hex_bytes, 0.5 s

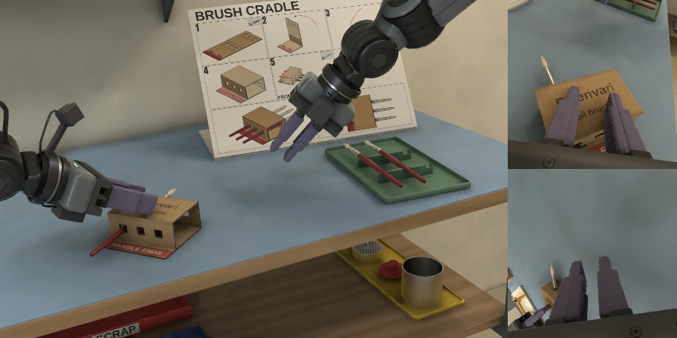R 23 344 956, -66 75 9, 74 67 -9, 17. L -187 351 803, 72 49 49, 57 0 -82, 30. Base. Camera 413, -3 37 93, 100 8 0

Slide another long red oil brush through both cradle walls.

B23B5549B7C166B61ED24800800800800800800AE4800800800
